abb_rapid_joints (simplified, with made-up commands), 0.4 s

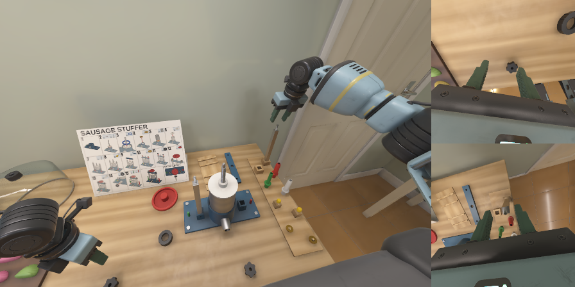R joints 114 46 -79 66 81 -87 21, 654 -395 1047, 26 0 -96, -2 -100 0, 44. L joints 126 65 -125 133 79 -70 45, 347 289 875, -1 0 -100, -39 -92 0, 54. Torso joints 440. Base. Head -12 40. Camera 178 -18 1362, 75 -16 -64, -21 -98 0
T_ROB_R: MoveAbsJ [114.5,45.8,-79.2,66.4,80.8,-87.2,21.3], v10, fine, tool0;
T_ROB_R: g_MoveTo 43.6;
T_ROB_L: MoveAbsJ [126.1,65.1,-125.0,132.9,78.6,-69.9,44.9], v10, fine, tool0;
T_ROB_L: g_MoveTo 54.3;
Set_torso [440.2];
Set_base [0.0,0.0,0.0];
Set_head [-11.9,39.9];

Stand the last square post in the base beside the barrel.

T_ROB_R: MoveAbsJ [113.9,46.7,-79.2,67.5,80.6,-86.9,22.0], v20, fine, tool0;
T_ROB_L: MoveAbsJ [126.0,65.1,-125.0,132.8,78.6,-69.9,44.9], v10, fine, tool0;
Set_base [-0.1,0.3,0.0];
Set_head [-12.0,39.9];
